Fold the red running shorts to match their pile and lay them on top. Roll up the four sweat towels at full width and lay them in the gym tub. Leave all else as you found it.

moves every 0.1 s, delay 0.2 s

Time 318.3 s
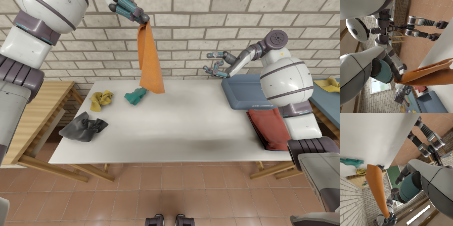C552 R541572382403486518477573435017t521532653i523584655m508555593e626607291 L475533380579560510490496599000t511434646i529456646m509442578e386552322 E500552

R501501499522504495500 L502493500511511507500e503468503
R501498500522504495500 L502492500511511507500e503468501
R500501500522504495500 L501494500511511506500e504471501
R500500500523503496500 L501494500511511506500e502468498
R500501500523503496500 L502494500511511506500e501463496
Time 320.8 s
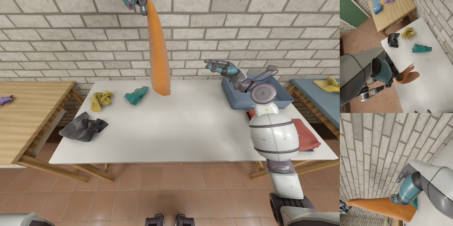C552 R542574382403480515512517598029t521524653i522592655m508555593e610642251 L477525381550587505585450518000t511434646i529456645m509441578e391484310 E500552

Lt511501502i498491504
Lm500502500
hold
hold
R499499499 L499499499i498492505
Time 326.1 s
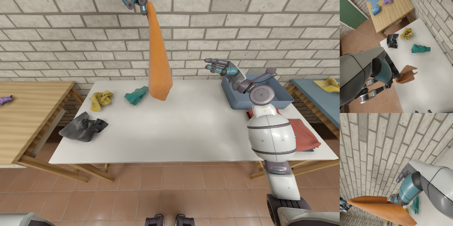C552 R542574382403479515512513598029t521524653i522592655m508555593e609643250 L477525380550587505585450517000t511435647i529454647m509442578e391483310 E500552

L501500500505509500500t512498501i499494503m500502501e496489490
L500500499505510500500t512495499i499497501
L500500499506510500500t512498501i499494503m500502500
R500501500 L499501501506511500500t512499501i499493503
L500500501507512500500i499492504
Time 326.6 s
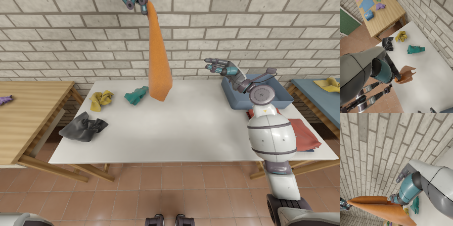C552 R542573382403479515512513598029t521524653i522592655m508555593e609643250 L478525380550586504586450503000t511436647i529455646m509442578e389480306 E500552

L500500500507512500500
L500500499508513500500e490500493
L500499499508514500500
L500499499508514500500t512498501i499494503
L500501500508514500500t512499502i499493504
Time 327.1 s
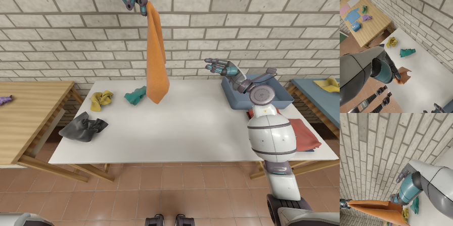C552 R542574382403479515512513598029t521524653i522592655m508555593e609643250 L478526381550586504585452477000t511435647i529455646m509442578e384481303 E500552

L499500501508514500500i498492504
L499500501508515500500e485513496
L500500500509515500500
L500500500509515500500t512497500i499495503
L500498499509515500500t512498500i499494503
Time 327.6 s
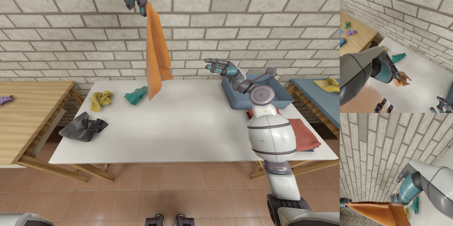C552 R542574382403479515512513598029t521524653i522592655m508555593e609643250 L478525381550587503575459448000t510436647i528454647m509442578e378485301 E500552

L500500499509515500500t512495500i499496502
L500501500508515499500t512497500i499495502
L499500500508515499500
L499500501509515500500t512494499i499498502
L500500500509515500500t513491498i500501500
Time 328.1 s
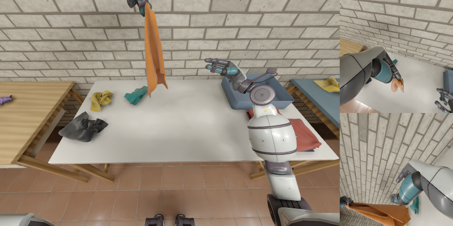C552 R542573381403479515512513598029t521524653i522592655m508555593e609643250 L478525380550587503556470423000t510436647i528454647m509442578e370491297 E500552

L500500500508514499500t512494499i499498501
L500500499508514499500t513491497i500501499
L500500500508515500500t513488496i501503498
L499501500508515500500t513485494i501506496e488511492
L500500500508513499500t514483493i502508495
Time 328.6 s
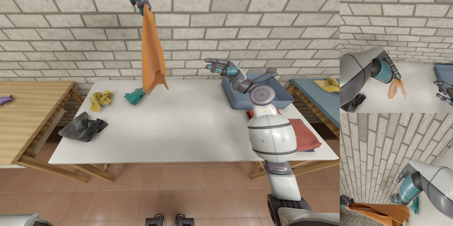C552 R542573381403479515512513598029t521524653i522592655m508555593e609643250 L478525380550587503533484407000t511436647i528454647m509442578e363498294 E500552

L500499500507511499500t513483493
L500500500505509499500t512486495i501504498
L500500500503505499500t512489496i500502499
L500500500501502499500t511495500i499496503m500502499
L500500500t511500501i499492504
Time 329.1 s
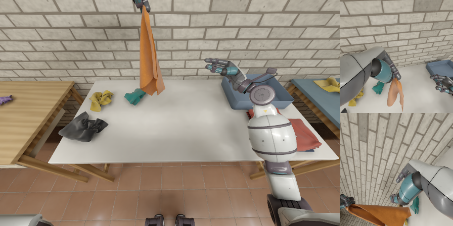C552 R542573381403479515512513598029t521524653i522592655m508555593e609643250 L478525380550587503511497401000t512435646i529456646m509442578e358503291 E500552

Lm500502500
Lt511495499i500498501
Lt511492498i500500499
Lt512487496i501504498
Lt512485494i501506496
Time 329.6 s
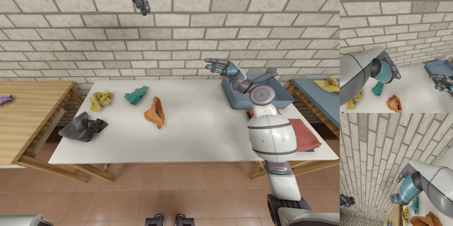C552 R542573381403479515512513598029t521524653i522592655m508555593e609643250 L477525380551586503509498400000t512437647i528453647m509443578e358504290 E500552

Lt512482492i501508495
Lt512484493i501506496m500501499
Lt510491498i500499499m500500498
Lt509499502i500492502m500499497
Lt508505505i499486505m500499497
